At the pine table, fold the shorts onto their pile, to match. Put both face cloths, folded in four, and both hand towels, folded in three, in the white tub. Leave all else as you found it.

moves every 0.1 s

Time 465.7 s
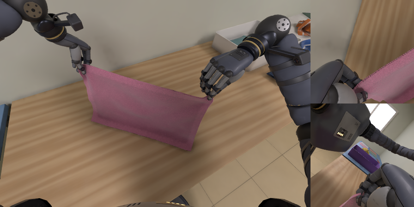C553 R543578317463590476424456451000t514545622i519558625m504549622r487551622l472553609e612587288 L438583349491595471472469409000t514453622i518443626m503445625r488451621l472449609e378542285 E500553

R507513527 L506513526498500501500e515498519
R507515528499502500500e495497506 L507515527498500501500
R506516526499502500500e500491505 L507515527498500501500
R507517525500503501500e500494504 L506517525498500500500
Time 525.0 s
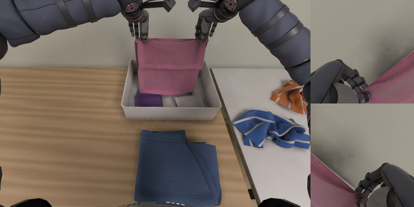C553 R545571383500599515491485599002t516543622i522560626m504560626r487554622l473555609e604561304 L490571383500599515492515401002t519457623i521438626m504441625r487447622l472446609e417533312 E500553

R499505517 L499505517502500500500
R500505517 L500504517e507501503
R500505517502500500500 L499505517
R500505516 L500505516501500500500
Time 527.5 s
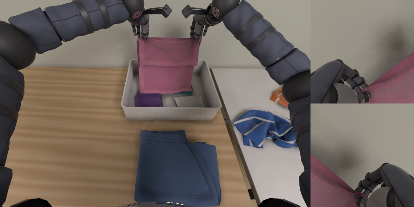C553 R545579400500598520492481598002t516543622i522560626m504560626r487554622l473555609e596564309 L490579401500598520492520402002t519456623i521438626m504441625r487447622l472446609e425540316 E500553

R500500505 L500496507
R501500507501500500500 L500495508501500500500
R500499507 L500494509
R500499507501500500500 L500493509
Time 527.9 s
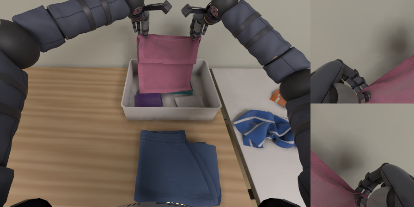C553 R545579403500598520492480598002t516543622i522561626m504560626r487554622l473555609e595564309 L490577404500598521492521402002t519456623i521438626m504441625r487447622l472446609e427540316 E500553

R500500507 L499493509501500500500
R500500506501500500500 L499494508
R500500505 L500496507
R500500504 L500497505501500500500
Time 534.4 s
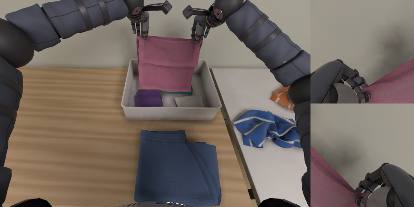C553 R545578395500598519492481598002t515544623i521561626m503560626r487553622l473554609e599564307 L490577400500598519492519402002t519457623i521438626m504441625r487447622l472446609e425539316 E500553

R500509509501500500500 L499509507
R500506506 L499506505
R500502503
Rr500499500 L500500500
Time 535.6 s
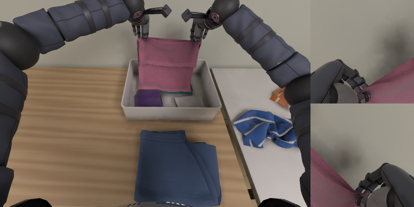C553 R545581398500598520492480598002t515544623i521561626m503560626r487552622l473554609e598566308 L490580402500598519492519402002t519457623i521438626m504441625r487447622l472446609e426540316 E500553

hold
hold
hold
hold
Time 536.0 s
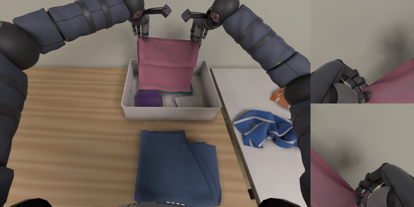C553 R545581398500598520492480598002t515544623i521561626m503560626r487552622l473554609e598566307 L490580402500598519492519402002t519457623i521438626m504441625r487447622l472446609e426540316 E500553

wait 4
R500502502 L499502502501499500500
R500505505 L499505504
R500509509501500500500 L499509507502500500500
R499510511502500500500 L498511509
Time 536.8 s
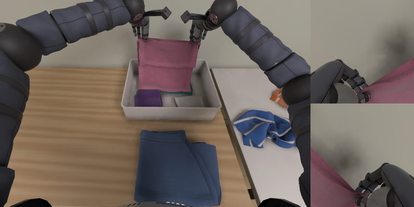C553 R545583400500598521492479598002t515544623i521561626m503560626r487552622l473554609e597566308 L490582404500598521493521402002t519456623i521438626m504441625r487447622l472446609e427542317 E500553

R499511512 L498512509502500500500
R499511511502500500500e496501502 L498512508502500500500
R499511511 L498511508502500500500
R500510511502500500500 L499511509502500500500
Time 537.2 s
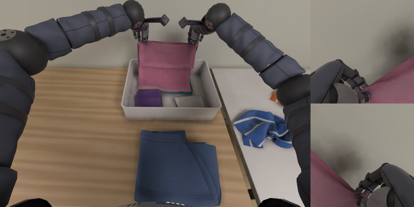C553 R544588405500597523492477597002t515544623i521561626m503560626r487552622l473554609e594568309 L489587408500597523492523403002t519456623i521438626m504441625r487447622l472446609e428545317 E500553

R499511511 L499512509502500500500
R499512511502500500500 L499512508502500500500
R499512510502500500500 L498512508502500500500e504503501
R499512510502500500500 L498512508e504503500
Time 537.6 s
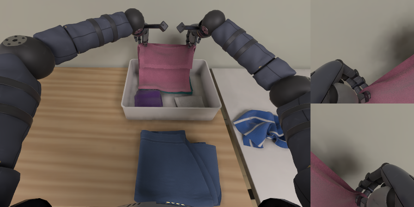C553 R544593410500597525492475597002t515544623i521561626m503560626r487552622l473554609e591570310 L489593412500597526492526404002t519456623i521438626m504441625r487447622l472446609e430548318 E500553

R499511510502500500500 L499511508502500500500
R499512509502500500500 L499513507502500500500
R499513509 L498513507
R499514508502500500500 L498514506501500500500
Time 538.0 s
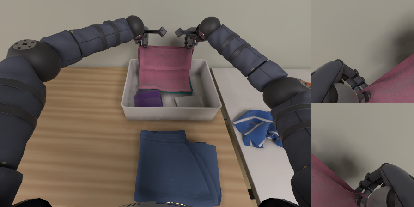C553 R543598415500596527492473596002t515544623i521561626m503560626r487552622l473554609e588572311 L488598415500596528492528404002t519456623i521438626m504441625r487447622l472446609e432551318 E500553

R499514507 L499514506502500500500
R500514506501500500500 L499514505
R499510505 L499511504501499500500
R499508503501500500500 L499507502
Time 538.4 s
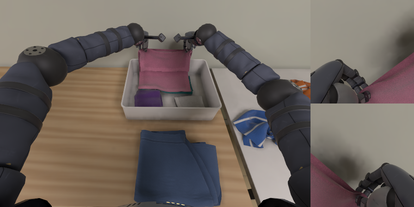C553 R543604418500596529492471596002t515544623i521561626m503560626r487552622l473554609e586574311 L488604418500596530492529405002t519456623i521438626m504441625r487447622l472446609e434555319 E500553

L499504501
hold
hold
hold
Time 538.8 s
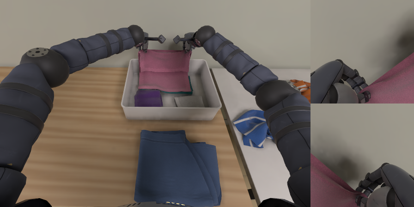C553 R543605418500596529492471595002t515544623i521561626m503560626r487552622l473554609e585575311 L487605418500595530493530405002t519456623i521438626m504441625r487447622l472446609e435556319 E500553

hold
hold
hold
hold
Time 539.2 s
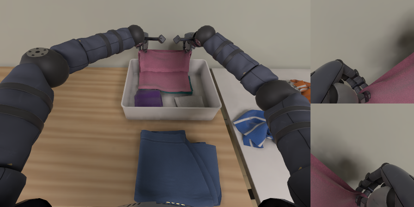C553 R543605418500596529492471595002t515544623i521561626m503560626r487552622l473554609e585575311 L488605418500595530493530405002t519456623i521438626m504441625r487447622l472446609e435556319 E500553

hold
R500505499 L500504498501500500500
R500509497 L500508497
R500512495501500499500 L499511494
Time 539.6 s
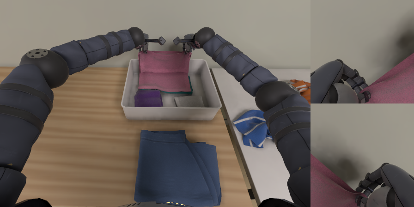C553 R543607417500596529492471595002t515544623i521561626m503560626r487552622l473554609e586576311 L488607418500595530493530405002t519456623i521438626m504441625r487447622l472446609e434557319 E500553

R500512493 L499511492501501499500
R499510489501500500500 L499509489
R499506487502500500500 L499506486501500500500
R500504484 L500503483e485498496
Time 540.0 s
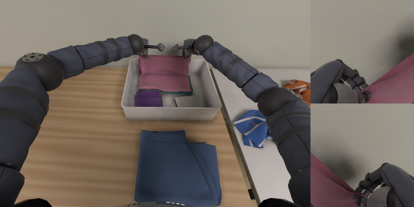C553 R542611413501595532492469595002t515544623i521561626m503560626r487552622l473554609e589580308 L487610413500595532492532405002t519456623i521438626m504441625r487447622l472446609e429559317 E500553

R501503481501500500500e516504491 L501502481501500500500e486497497
R501503480501500500500 L500502481502500500500
R500503481 L500503482
R500505483501500500500 L499505483501500500500
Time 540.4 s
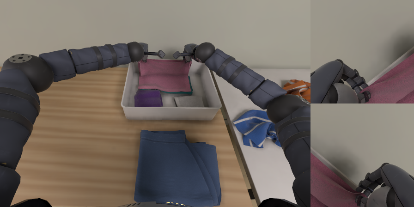C553 R542613405501594533492467594002t515544623i521561626m503560626r487552622l473554609e595582304 L487612405500594534492534406002t519456623i521438626m504441625r487447622l472446609e423558316 E500553

R500506485 L500506485
R500508486501500500500 L500508485501500500500
R500510486502500500500 L500509486
R500512486 L499510486501500500500
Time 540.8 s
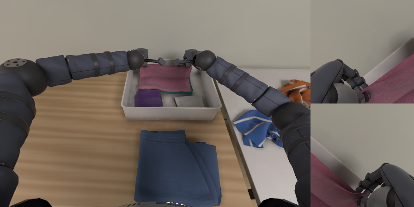C553 R542616400501594535492465593002t515544623i521561626m503560626r487552622l473554609e599586300 L488614400500594535492535407002t519456623i521438627m504441625r487447622l472446609e419561315 E500553

R500512486501500500500 L500511487501500500500e495503498
R500512487 L500511488501500500500
R500513488501500500500 L499511488501500500500
R500513489 L500511488501500500500
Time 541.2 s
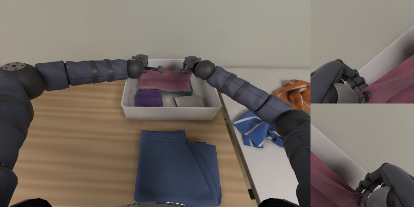C553 R542622394501593537492464593002t515544623i521561626m503560626r487552622l473554609e602589296 L487619394501593537492537407002t519456623i521438627m504441625r487447622l472446609e417563314 E500553

R500513489501500500500 L500512489501500500500
R501514489 L500512490
R501515490e505505492 L500512491501500500500
R500514491501499500500e504504493 L500511492
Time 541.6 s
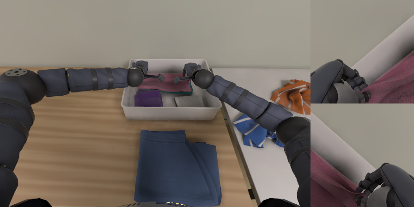C553 R543628389501593538492463592002t515544623i521561626m503560626r487552622l473554609e603592292 L488625389501592538492538408002t519456623i521438627m504441625r487447622l472446609e415567313 E500553

R500515491 L500511492
R500516491501500500500 L500512492
R500515493 L499511494501500500500
R500512495 L499508496
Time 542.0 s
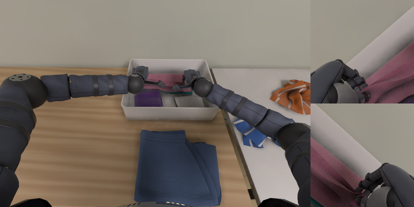C553 R543634386500592539492461592002t515544623i521561626m503560626r487552622l473554609e604596289 L488630386501592539492539408002t519456623i521438627m504441625r487447622l472446609e415570312 E500553

R500508496 L499506497
R500504498
hold
hold
L500500500
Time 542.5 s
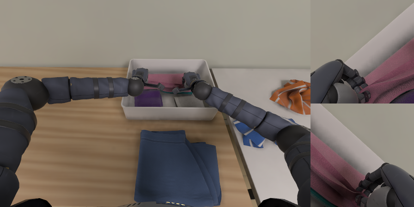C553 R542637385500592539492461592002t515544623i521561626m503560626r487552622l473554609e604597288 L488631385501592539492539408002t519456623i521438627m504441625r487447622l472446609e415571311 E500553

Rt502518492i499483494m501491496r500501500l500501500 Lt499479490i499520493m501508497
R501500499t501504498i499491497m501496498r500505500l500505500 L500500499t498486494i500516495m500506498r500499500l500498501
Rt500491502i499498499m501499499r501507499l499508500 Lt497500499i500508497m500502499r500494500l500494501
Rt499487502i499501499m501502499r501509500l500506500 Lt496511502i500500499m500497500r500490500l499491500
Ri500499499m501501499r500505500l500505500 L500500499i500501499m500499500r500493500l500494500
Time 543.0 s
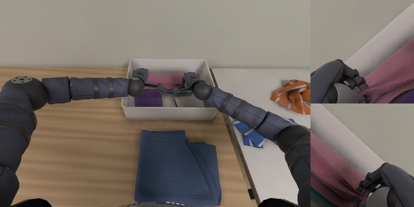C553 R543637384500592539492461592012t515534625i521561626m504561626r488561622l472561609e604597288 L487631385500592539492539408009t517463624i521439626m504440625r487440622l472439609e415571311 E500553

R500501499t499487500i500505499m500506499r500507500l500508500 L500500499500499501500t496515501i500495499m500493500r500492500l500491500
R500500499500500501500t500496500i500503500m500503500r500503500l500504500 Lt498507500i500498499m500497499r500497500l501496500
R500500499t500496500i500505500m500505500r500505500l500506500 L501500499500500500500t499506500i500495500m500494500r500495500l501494500
Lt500502500m500497500
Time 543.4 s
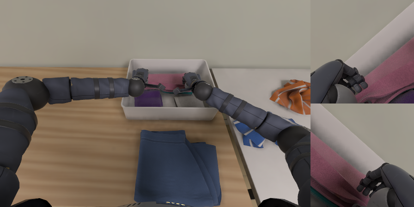C553 R543637384500592539492461592024t515527625i521566625m504566625r488566622l472568609e604597288 L487631385500592539492539408024t514473624i521435625m504434625r487434622l473432610e415571312 E500553

Rt500499500r500503500 Lr500497500
Ri500501500
hold
R500499499 L500499499i500499500
R499499496498500500500 L500499496498500500500
R500499493496500500500t500499500i500501500m500501500r500501500l500501500 L500499493496500500500i500499500m500499500r500499500l500499500
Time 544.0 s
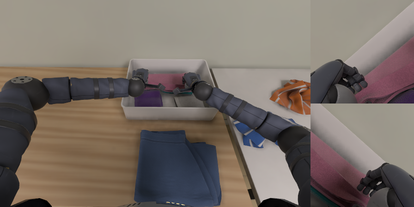C553 R543637383500593538492462592026t515526625i521567625m504567625r488568622l472570609e605597288 L488631384500592538492538408027t515474624i521433625m504433625r487432622l473430610e415571311 E500553

R500498490495500500500 L500498490495500500500e498493501
R500497488494500500500i500502500m500502500r500501500l500501500 L500496488494500500500t500501500i500499500m500498500r500499500l500498500e497490501
R500495490494500500500t500499500i500501500m500501500l500501500 L500495489494500500500i500499500r500499500
R500493493494500500500t500498500i500502500m500502500r500502500l500502500 L500495492494500500500t501502500i500498500m500498500r500498500l500498500
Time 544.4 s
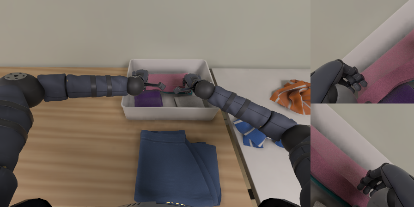C553 R543636379500595530492470595029t515525625i521569625m504569625r488569622l472571609e606595288 L487630379500595530493530405029t514475624i521432626m504431625r487431622l473429610e414568312 E500553

R500491494495500500500i500501500m500501500 L500493494495500500500
R500489495496500500500t500498500i500502500m500502500r500502500l500502500 L500491495496500500500t500502500i500498500r500498500l500498500
R500485496496500500500 L500488496496500500500m500499500
R500483497496500500500r500501500 L500486498496500500500t500502500i500499500
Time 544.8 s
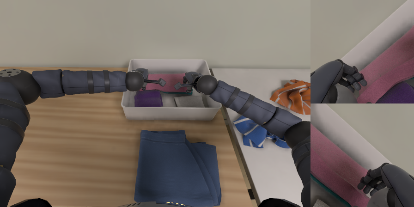C553 R543631376500597524492476597033t515523625i521571625m504571625r488571622l472573609e608592289 L488627377500597524492524403033t515477624i521429626m504430625r487429622l473427610e413565312 E500553

R500485498496500500500e502489506 L500489499496500500500t500501500
R500489499e502491505 L500493499
L500496500499500500500
R500499500 L500498500
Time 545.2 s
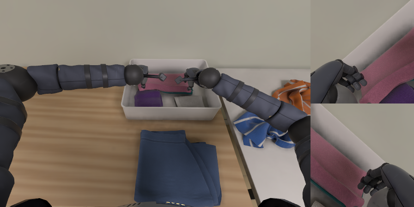C553 R543626376500598520492480598033t515523625i521571625m504571625r488572622l472573609e608588291 L488623376500598520492520402034t515477624i521429626m504429625r487428622l473426610e412562312 E500553

hold
hold
R499490499499500500500t500498500i500502500m500502500r500501500l500502500 L500492499499500500500t500502500i500498500m500498500r500498500l500498500
R499480498498500499500t500496500i500504500m500504500r500503500l500504500 L500483497498500500500t500504500i500496500m500496500r500496500l500496500e499487501
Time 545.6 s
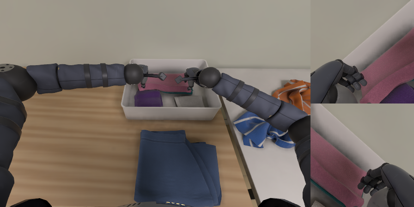C553 R543625375500598520492480598034t515523625i521572625m504572625r488572622l472574609e608588291 L488622376500598520492519402035t515478624i521429626m504429625r487428622l473426610e412562312 E500553

R499470496497499499500r500504500 L500474494498500500500e496481500
R499465493496499500500t501496500i500503500m500503500l500503500 L499469491497500500500t500503500i500497500m500497500r500497500l500497500
R499464491497500500500t501496500i500503500m500503500r500503500l500503500 L497468489497501500500t500503500i500497500m500497500r500497500l500497500
R500467488498500500500i500503500m500503500r500503500l500503500 L495471487497501501500t500503500i500497500m500497500r500497500l500497500
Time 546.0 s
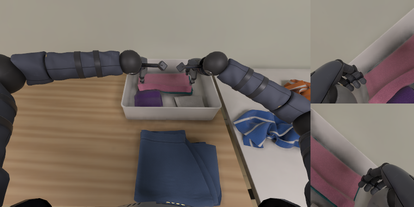C553 R542611373500599515492485598043t515518625i521576625m504576625r487576622l472578609e609582294 L487609373500599516492516402043t515482624i521424626m504424625r487424622l473422610e410554312 E500553

R503469484t500497500i500503500m500503500r500504500l500503500 L491472483t500504500i500497500m500497500r500497500l500497500
R508470480498499500500t500497500i500503500m500503500l500503500 L487472479i500497500m500497500r500497500l500497500
R512471476t500496500i500503500m500503500r500503500l500503500 L483473475499501500500t500504500i500497500m500497500r500497500l500497500e479483487
R514473473i500503500m500503500r500503500l500503500 L480475473i500497500m500497500r500497500l500497500e476483484
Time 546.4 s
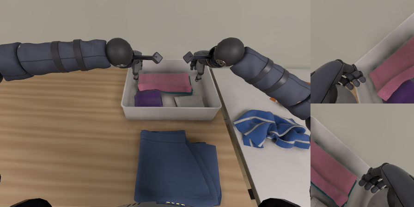C553 R545598364500599513491487599051t515514625i521580625m504580625r487580622l472582609e614576292 L482597364500599514491514401051t515486624i521420626m504420625r487420622l473418610e402547307 E500553

R516475472t500497500i500503500m500503500r500503500l500503500 L477477473t500503500i500497500m500497500r500497500l500497500
R517479472499499500500t500497500i500503500m500503500r500503500l500503500 L476480473499500500500t500503500i500497500m500497500r500497500l500497500
R516483473t500497500i500503500m500503500r500503500l500503500 L476483474498501500500t501503500i500497500m500497500r500497500
R515487475t500497500i500503500m500503500r500503500l501503500e517486482 L476487475t501503500i500497500m500497500r500497500l500498500
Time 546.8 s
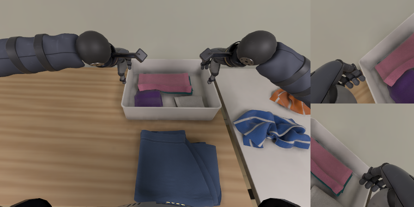C553 R552589352500599513490487599058t515511625i521583625m504584625r487584622l472587609e622571285 L472589352500599513490513401058t515490624i521417626m504417625r487416622l472414610e391543299 E500553

R514490477499500500500 L475490477
R513491478t500497500i500502500m500502500r500502500l500501500 L474492478t500503500i500498500m500498500r500498500l500498500
R512492479 L472493479e474497470
R512494480t500497500i500502500m500502500r500502500l500501500 L470494480t500503500i500498500m500498500r500498500l500498499
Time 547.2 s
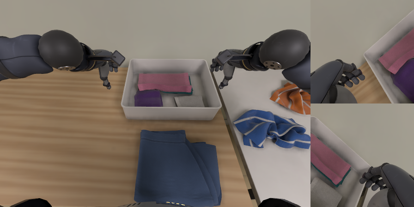C553 R557585344500599513490488599063t515508625i521586625m504586625r487586622l472589609e629566276 L462585343500599513490512401063t515492624i521414626m504414625r487414622l472411609e380542287 E500553

R512494480 L468494480
R512495480t500498500i500502500m500502500r500502500l500502499 L466495480t500502500i500497500m501497500r500497500l500497499
R512496481r500502500 L465496481i500498500
R512497482i500502500m500502500l500503499 L465497482m500498500
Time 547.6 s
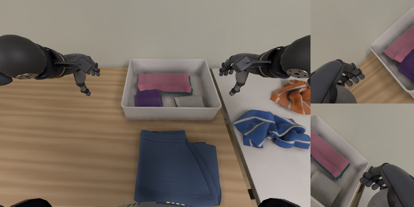C553 R563583335500599512490488599068t515505625i521588625m504588625r487588622l473588609e634563266 L448583335500599513490512401068t515495625i521412626m504412625r487411622l473412609e369545270 E500553

R510498486t500499500 L472499486t500501500
R506499491 L480499491
R503500496 L490500496
hold
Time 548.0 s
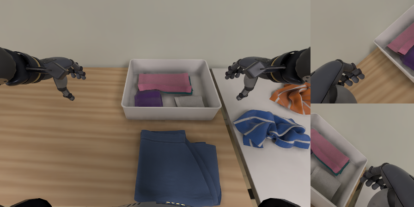C553 R566582330500599512490488599070t515505625i521589625m504589625r487589622l473591608e636560260 L437582330500599513490513401070t515495625i521411626m504411625r487410622l473410609e365548258 E500553

hold
hold
R500500500
hold
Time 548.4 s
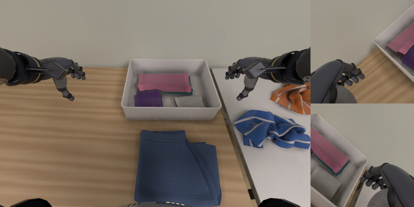C553 R566582329500599512490488599070t515505625i521589625m504589625r487589622l473592608e636560260 L437582329500599512490512401070t515495625i521411626m504411625r487410622l473410609e365548257 E500553

hold
hold
hold
hold
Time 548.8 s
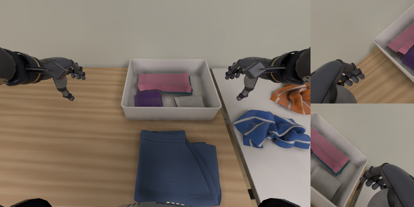C553 R566582330500599512490488599070t515505625i521589625m504589625r487589622l473592608e636560260 L437582329500599512490512401070t515495625i521411626m504411625r487410622l473410609e365548257 E500553

hold
hold
hold
hold
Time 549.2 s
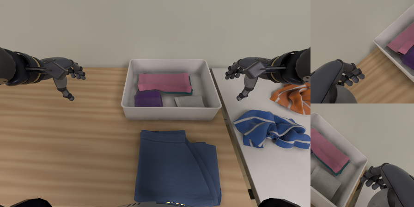C553 R566582330500599512490488599070t515505625i521589625m504589625r487589622l473592608e636560260 L437582330500599512490512401070t515495625i521411626m504411625r487410622l473410609e365548257 E500553

done
